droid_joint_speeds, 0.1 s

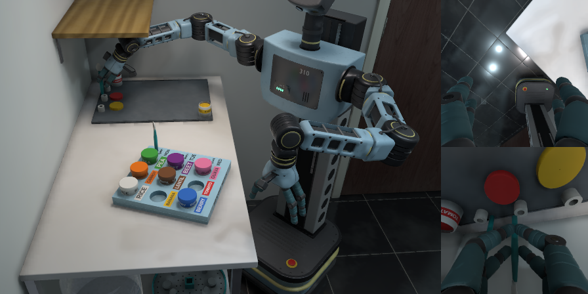R joints 76 103 -80 87 -113 62 141, 392 -726 910, 30 -49 -82, 86 52 0, 0, tips 19 -6 130, 19 7 131, -19 12 131, -19 -12 131. L joints 88 44 -74 85 -93 104 -50, 532 237 949, 0 0 -100, 0 -100 0, 112, tips 19 66 131, 19 -66 131, -19 -66 131, -19 66 131. Torso joints 607. Base. Camera 1218 635 1676, -61 -53 -58, -67 74 2

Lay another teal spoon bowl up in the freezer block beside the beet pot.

[0.03, 0.13, 0.07, 0.22, 0.08, 0.04, -0.15, 1.00, 0.000, 0.000, 0.000, 0.000, 0.000, 0.000, 0.000, 0.000, 0.000, 0.000, 0.000, 0.000, 0.00, 0.00, 0.00, 0.00, 0.00, 0.00, 0.00, 0.00, 0.000, 0.000, 0.000, 0.000, 0.000, 0.000, 0.000, 0.000, 0.000, 0.000, 0.000, 0.000, 0.000, 0.000, 0.000, 0.00]
